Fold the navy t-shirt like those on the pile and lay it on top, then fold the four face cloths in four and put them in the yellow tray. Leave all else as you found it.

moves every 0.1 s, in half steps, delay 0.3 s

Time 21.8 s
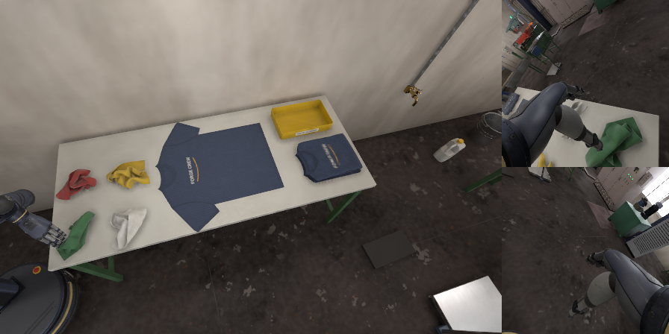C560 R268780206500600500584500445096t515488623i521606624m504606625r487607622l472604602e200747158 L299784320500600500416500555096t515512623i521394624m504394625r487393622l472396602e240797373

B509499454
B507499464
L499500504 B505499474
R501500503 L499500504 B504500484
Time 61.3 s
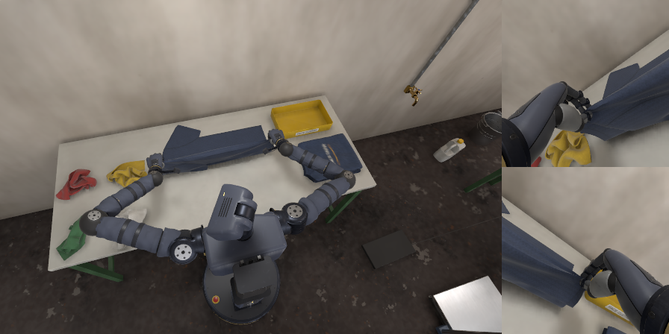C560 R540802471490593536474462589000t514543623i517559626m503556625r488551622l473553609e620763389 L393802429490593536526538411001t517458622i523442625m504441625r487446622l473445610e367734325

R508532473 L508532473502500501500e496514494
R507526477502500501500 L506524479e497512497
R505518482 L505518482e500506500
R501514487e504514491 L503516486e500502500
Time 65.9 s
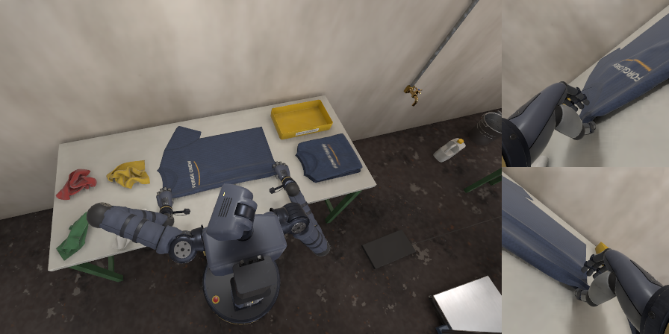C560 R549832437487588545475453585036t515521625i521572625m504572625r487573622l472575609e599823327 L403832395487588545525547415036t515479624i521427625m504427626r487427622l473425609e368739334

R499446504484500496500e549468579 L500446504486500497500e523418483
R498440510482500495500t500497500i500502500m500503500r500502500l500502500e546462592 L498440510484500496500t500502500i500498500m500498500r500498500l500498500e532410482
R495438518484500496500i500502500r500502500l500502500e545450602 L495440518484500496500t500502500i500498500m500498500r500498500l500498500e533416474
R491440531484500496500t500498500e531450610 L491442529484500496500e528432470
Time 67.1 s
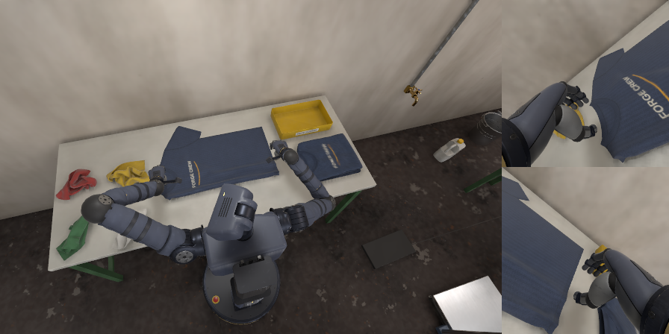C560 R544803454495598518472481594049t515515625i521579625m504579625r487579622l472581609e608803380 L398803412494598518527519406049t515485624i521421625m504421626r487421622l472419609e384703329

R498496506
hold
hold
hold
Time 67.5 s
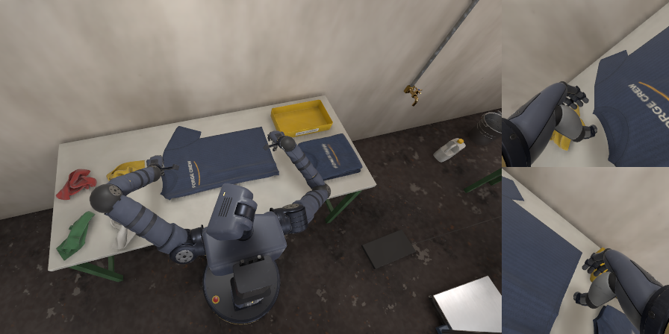C560 R542799463496599513472487595050t515514625i521579625m504579625r487580622l472581609e602799391 L395799421496599513527514405049t514486624i521421625m504421626r487420622l472418609e390700335

R497500501
R492502499499498504500e502496501
R484502498497496507500e504494500
R477504498498496512500e504494500
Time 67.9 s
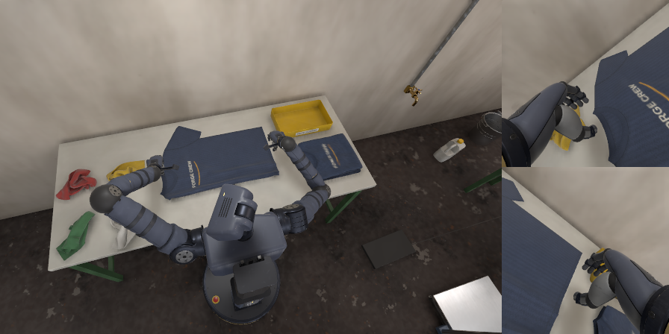C560 R542799463496599513472486595050t515514625i521579625m504579625r487580622l472581609e602799391 L395799421496599514527514405049t514486624i521421625m504421626r487420622l472418609e389700335

R469508497496496516500e507494498
R463508497495494519500e509492499
R455508494493494525500e511488500
R452510490489494528500e511488498
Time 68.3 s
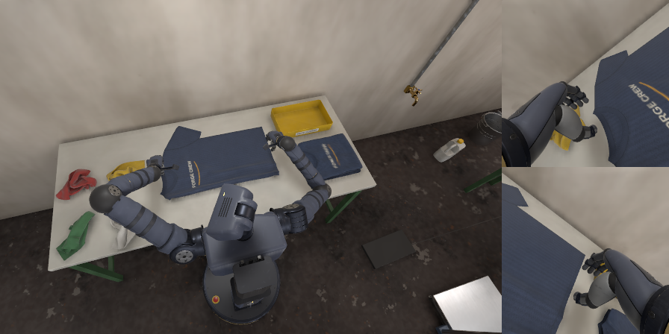C560 R538800463491599512471486595050t515514625i521579625m504579625r487580622l472581609e603798391 L395799421496599514528514405049t514486624i521421625m504421626r487420622l472418609e389700335

R449510487487496534500e514486497
R446508486483498539500e516484497
R444504483477500543500e516484497
R444498483473502550500e514482497
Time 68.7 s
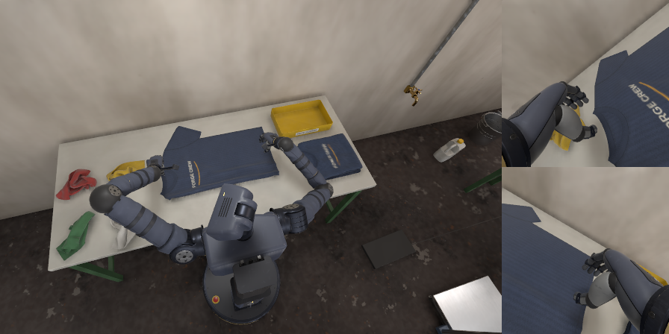C560 R528802461473596505469486594050t515514625i521579625m504579625r487580622l472581609e605796391 L395799421496599514527514405049t514486624i521421625m504421626r487420622l472418609e389700335

R446490484465508557500e515482495
R448476491458514565500e511484498
R451460499449518573500e507486503
R455444511440522578500e502488507
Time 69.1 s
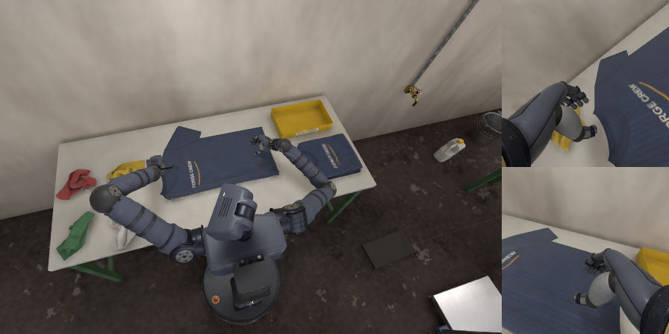C560 R515802457444582490472493596050t515514625i521579625m504579625r487580622l472581609e608792390 L395799421496599514527514405049t514486624i521421625m504421626r487420622l472418609e389700335

R465430525433526580500e496490511
R479424539428528582500e493492512
R495428554424530582500e492492514
R512434571419530585500e491492514 L500500500
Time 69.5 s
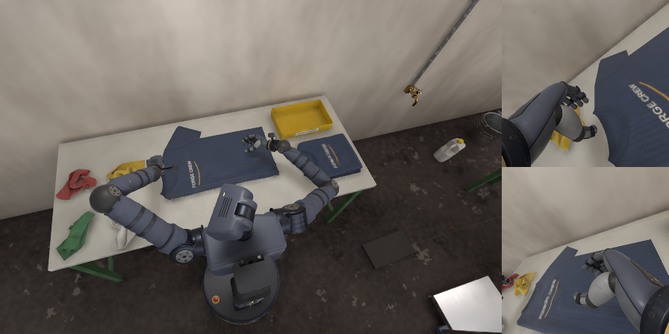C560 R502792456409535477483518597050t515514625i521579625m504579625r487580622l472581609e609789391 L395799421496599514528514405049t514486624i521421625m504421626r487420622l472418609e389700335

R528446583418532587500e491492514
R544464594416534586500e490490515
R557484599414534587500
R563500599415536590500
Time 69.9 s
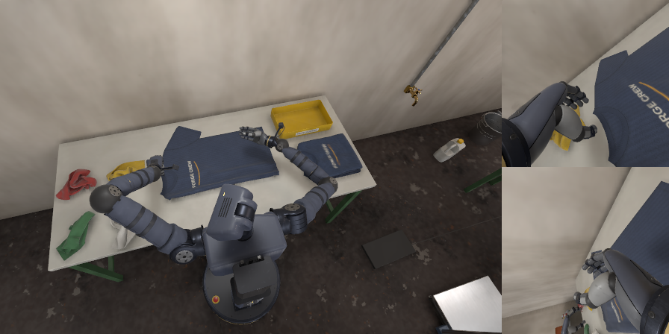C560 R501774469406465499477559577050t515514625i521579625m504579625r487580622l472581609e607787394 L395799421496599514527514405049t514486624i521421625m504421626r487420622l472418609e389700335

R561514592416534592500
R552522582417530595500
R536528569419526595500e472488528
R521536557421524594500e469484531
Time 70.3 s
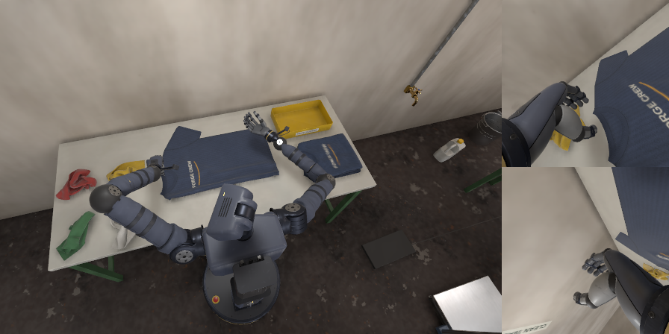C560 R514768493451433555446573542050t515514625i521579625m504579625r487580622l472581609e604785398 L395799421496599514528514405049t514486624i521421625m504421626r487420622l472418609e389700335

R513544545425524591500e470482529
R509552531428526584500e474482524
R511560521430528576500e480478520
R513564511435530569500e485476518
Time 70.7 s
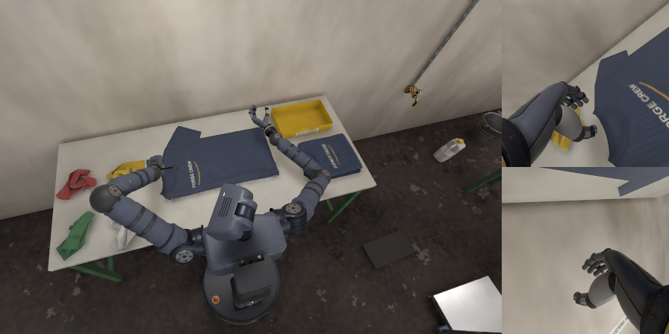C560 R525776510507466594410538520050t515514625i521579625m504579625r487580622l472581609e598784403 L395799421496599514528514405049t514486624i521421625m504421626r487420622l472418609e389700335

R515562501438532562500e490472515
R515560493442532557500e492472514
R516552487446534552500e493474512
R511546483448536547500e495474509
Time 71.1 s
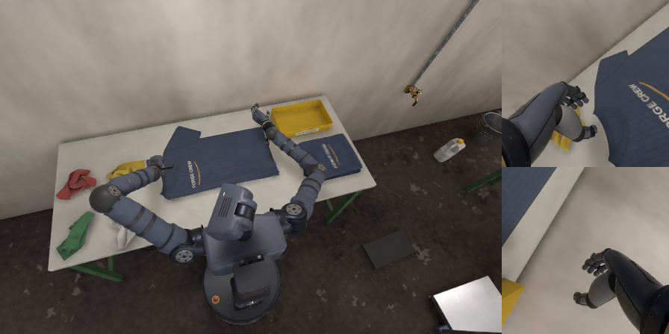C560 R528791515530529591406494533050t515514625i521579625m504579625r487580622l472581609e593779408 L395800421496599514528514405049t514486624i521421625m504421626r487420622l472418609e389700335

R508540479451536544500e495474509
R505532476455534539500e495476509
R503526475459532536500e495478507
R502520477463532531500e493482506
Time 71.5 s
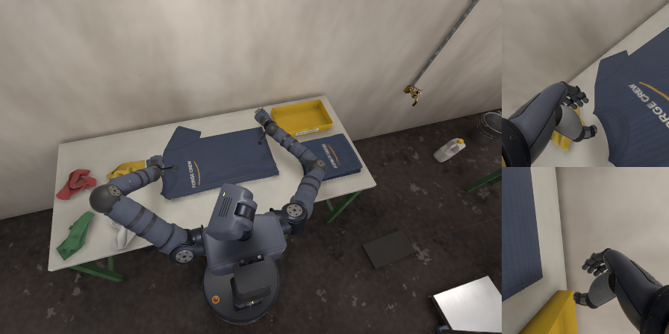C560 R531805512529574561424479562050t515514625i521579625m504579625r487580622l472581609e592773411 L395799421496599514527514405049t514486624i521421625m504421626r487420622l472418609e389700335

R502514477469530527500e495482507
R500512478473526522500e496486505
R501508481476522519500e499486502
R499504485479518516500e496484505
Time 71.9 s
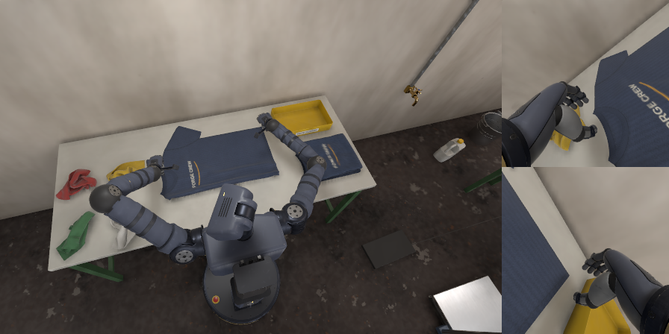C560 R532812505516595527449484584050t515514625i521579625m504579625r487580622l472581609e591769412 L395799421496599514527514405049t514486624i521421625m504421626r487420622l472418609e389700335

R501502487482516513500e497490503
R497502490488512508500e497496501
R500502494492508505500e500494500
hold
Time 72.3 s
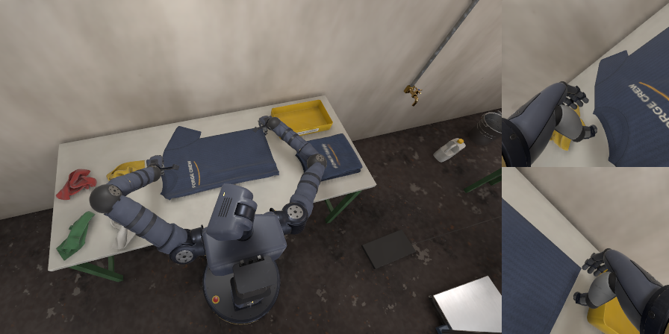C560 R532814501505600507466495594050t515514625i521579625m504579625r487580622l472581609e590765413 L395799421496599514527514405049t514486624i521421625m504421626r487420622l472418609e389700335

R500498500
hold
hold
hold
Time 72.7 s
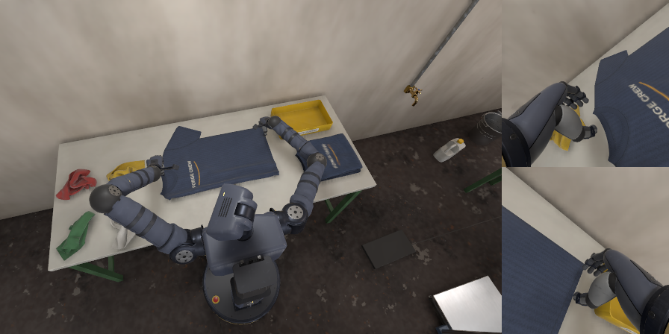C560 R531815499500600500472500596050t515514625i521579625m504579625r487580622l472581609e590764414 L395800421496599514528514405049t514486624i521421625m504421626r487420622l472418609e389700335

L496504516498500499500e499506513
L492508531e500514528
R500504500 L488516549496500499500e501520541
R500508500 L485524561494500498500e504528553
R500512500 L485532567493500497500e498542557
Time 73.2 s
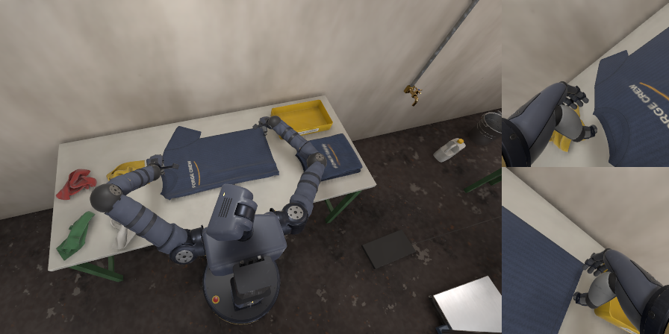C560 R531814499500600500472500596050t515514625i521579625m504579625r487580622l472581609e590764414 L395800423496599513527514405049t514486624i521421625m504421626r487420622l472418609e389700336

R500516500 L485536567493500497500e490554554
R501518498 L485540563494500500500e485562550
R501520498 L484546558494500500500e485566546
R501524498 L486550553494498498500e486570542
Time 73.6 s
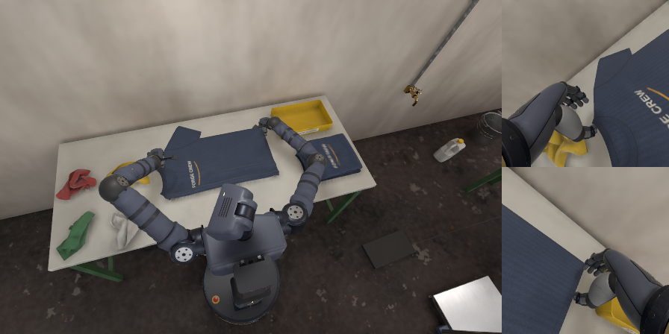C560 R531816499500600500472500596050t515514625i521579625m504579625r487580622l472581609e590765414 L392806436498600508528508404049t514486624i521421625m504421626r487420622l472418609e390707347

R500528500 L489552547494498498500e490570537
R500532500 L489552541494500498500e492570533
R501532498 L492540527e496550522
R501520498 L496518511e499520508
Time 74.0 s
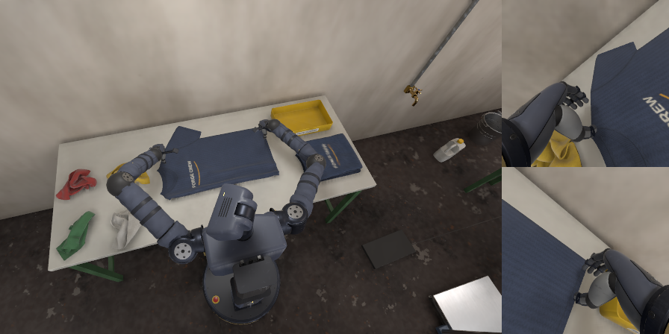C560 R531821498500600500472500596050t515514625i521579625m504579625r487580622l472581609e590767413 L389817448499600502528502404049t514486624i521421625m504421626r487420622l472418609e387721358

L499502502e499504502
hold
hold
hold
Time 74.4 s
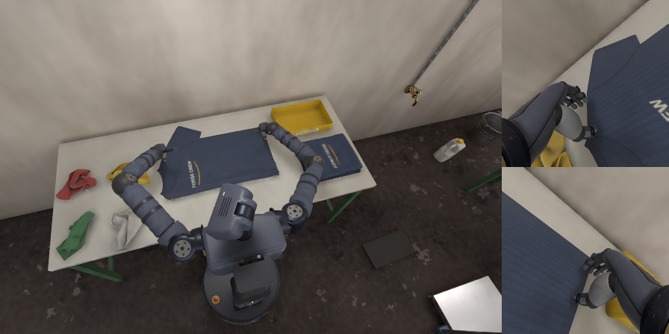C560 R531827498500600500472500596050t515514625i521579625m504579625r487580622l472581609e589769413 L388824453500600500528500404049t514486624i521421625m504421626r487420622l472418609e386731363

R500502500 L501502498
R501504498 L501502496
R501504498
R500502500
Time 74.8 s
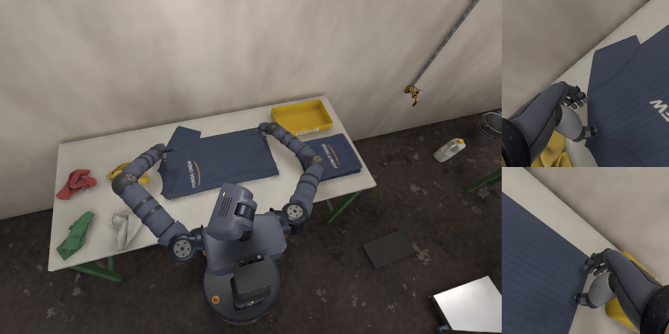C560 R531827498500600500472500596050t515514625i521579625m504579625r487580622l472581609e589769413 L388824453500600500528500404049t514486624i521421625m504421626r487420622l472418609e386731363

hold
hold
L504488495e491500490
L509476488e483496478
L512460479e485482473
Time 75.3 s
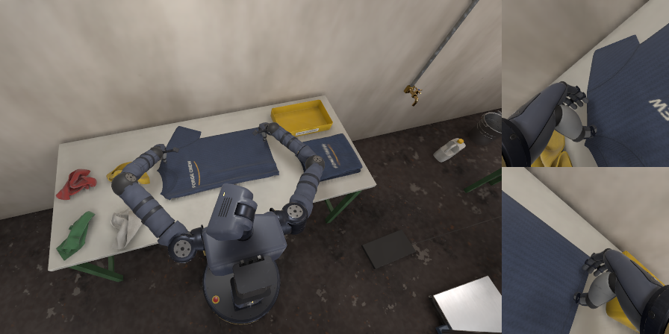C560 R531827498500600500472500596050t515514625i521579625m504579625r487580622l472581609e589769413 L388824453500600500528500404049t514486624i521421625m504421626r487420622l472418609e386731363

L514448473
L518436468
L522432465
L519434467
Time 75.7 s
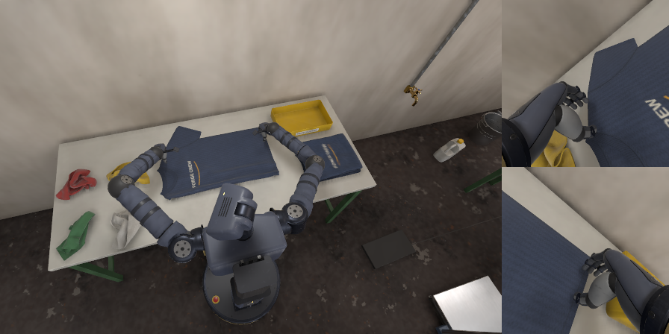C560 R531828498500600500472500596050t515514625i521579625m504579625r487580622l472581609e589769413 L390819450500600501528501404049t514486624i521421625m504421626r487420622l472418609e384729359

L516442470
L513456477
L510468485498502499500
L505484491
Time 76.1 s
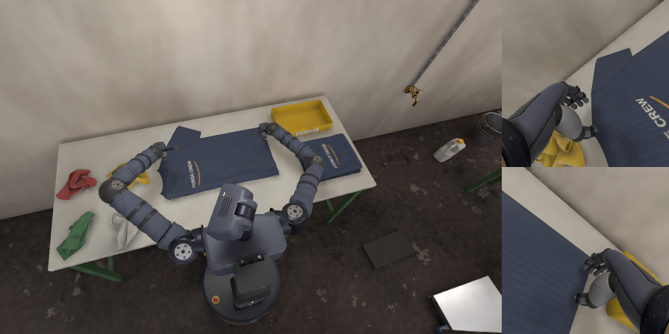C560 R531827498500600500472500596050t515514625i521579625m504579625r487580622l472581609e589769413 L394805443500600501528501404049t514486624i521421625m504421626r487420622l472418609e382720350

hold
L500500500
hold
hold
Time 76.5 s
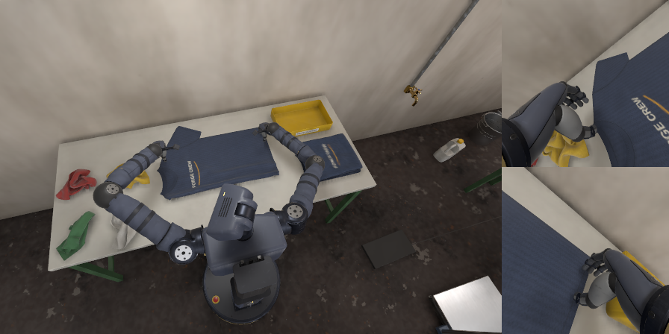C560 R531827498500600500472500596050t515514625i521579625m504579625r487580622l472581609e589769413 L396797440500600500527500404049t514486624i521421625m504421626r487420622l472418609e381716345

L497498497500498500500
L491494495
L481488493500496500500
L471484487502494501500
L462478481503492499500e490492470
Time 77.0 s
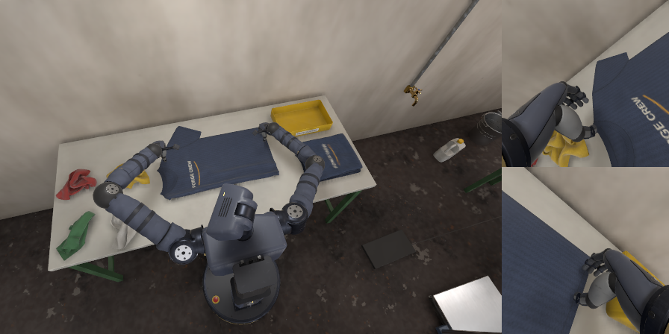C560 R531827498500600500472500596050t515514625i521579625m504579625r487580622l472581609e589769413 L396797439500600500528500404049t514486624i521421625m504421626r487420622l472418609e381716345

L455474477503490499500e490490464
L449470472503490499500e488490457
L445468464501488496500e485494449
L443466459504486495500e483498442
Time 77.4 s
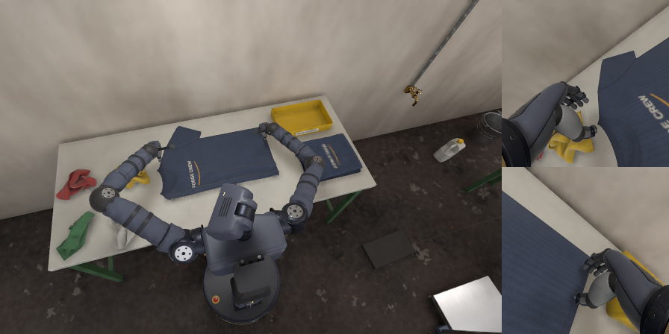C560 R531827498500600500472500596050t515514625i521579625m504579625r487580622l472581609e589769413 L390794437500600501532501405049t514486624i521421625m504421626r487420622l472418609e379715340

L440468454505486493500e481502437
L443472448504486491500e481508433
L446474445505486487500e482514429
L453480444506488485500e483522427
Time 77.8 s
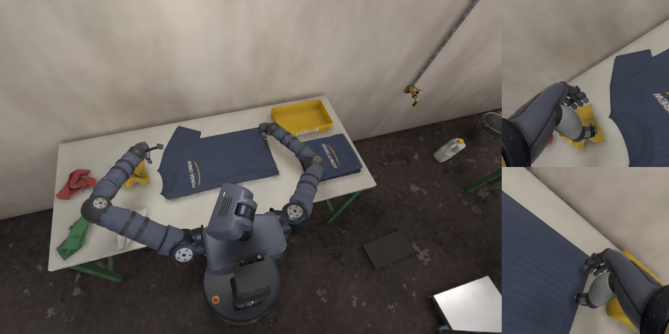C560 R531828498500600500472500596050t515514625i521579625m504579625r487580622l472581609e589770413 L378787430503600504541502409049t514486624i521421625m504421626r487420622l472418609e376714329

L461486445506490483500e482530429
L471492446506492479500e483538432
L482498451507494475500e484546434
L493504457510498474500e484556440
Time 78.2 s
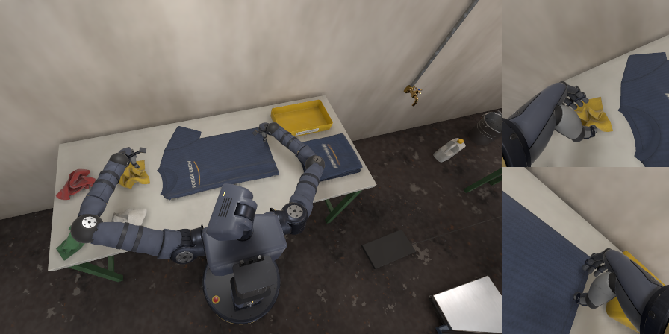C560 R531828498500600500472500596050t515514625i521579625m504579625r487580622l472581609e589770413 L366781418512599509550502413049t514486624i521421625m504421626r487420622l472418609e372717313

L503508465510500474500e485566449
L509514476510502474500e486570463
L512522485509504476500e488576470
L508530495510504478500e489582485
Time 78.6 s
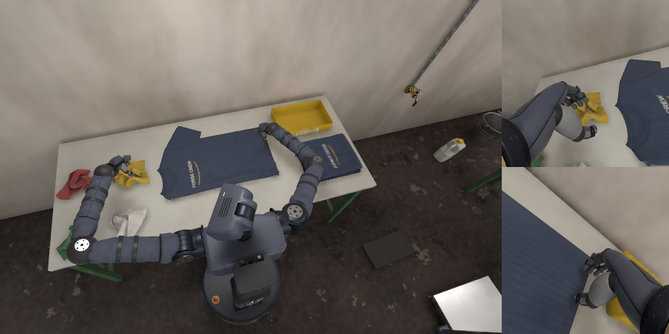C560 R531827498500600500472500596050t515514625i521579625m504579625r487580622l472581609e589769413 L363780407529594516554498416049t514486624i521421625m504421626r487420622l472418609e368728298

L505538504507504481500e490584498
L503546514503502486500e492582514
L500558523499502491500e492580527
L502564535498502495500e496572539
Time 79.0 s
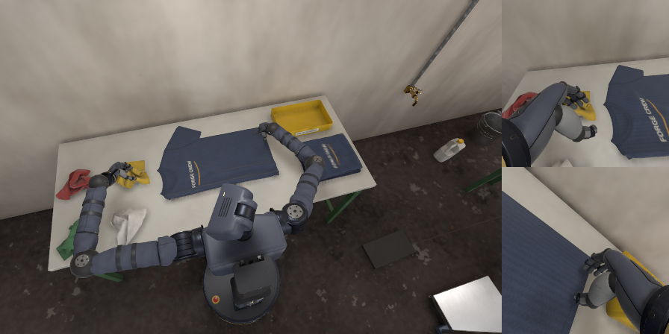C560 R531827498500600500472500596050t515514625i521579625m504579625r487580622l472581609e589769413 L365785404546586523551496414049t514486624i521421625m504421626r487420622l472418609e365745292

L508560546496502499500e498562551
L515560551492504503500e501554560
L525554559493508508500e502542567
L533544564492510510500e505530572
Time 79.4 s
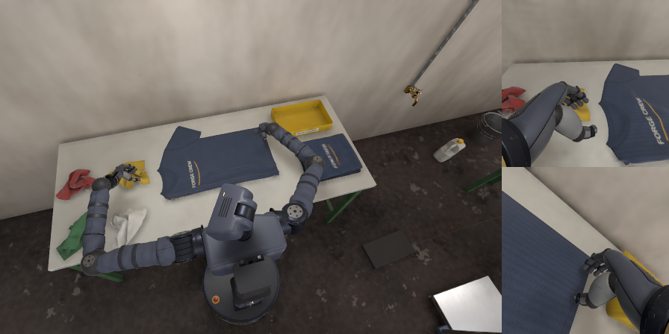C560 R531827498500600500472500596050t515514625i521579625m504579625r487580622l472581609e589769413 L366796409553582523549492413049t514486624i521421625m504421626r487420622l472418609e364762297

L536534567493510512500e508524576
L539524566494510517500e510514581
L540516564493512519500e511500577
L538506564494512521500e514492576
